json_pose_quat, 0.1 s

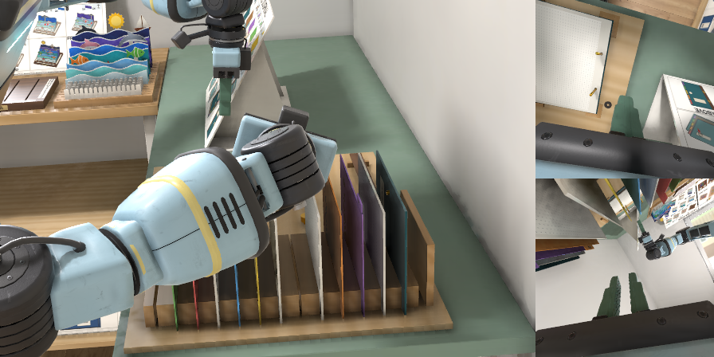R 513 -147 249, 9 98 -18, -94 14 32, 14. L 435 379 119, -9 0 -100, 0 100 0, 0. Base. Camera 446 -1199 628, 4 92 -38, 100 -6 -5
{"right": {"position": [0.513, -0.147, 0.249], "rotation": [0.394, -0.418, 0.645, 0.505], "gripper": 0.014}, "left": {"position": [0.435, 0.379, 0.119], "rotation": [0.046, 0.000, -0.999, 0.002], "gripper": 0.000}, "base": [0.000, 0.000, 0.000]}

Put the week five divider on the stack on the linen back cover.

{"right": {"position": [0.540, -0.176, 0.229], "rotation": [0.374, -0.479, 0.652, 0.454]}, "left": {"rotation": [0.045, 0.000, -0.999, 0.002]}}
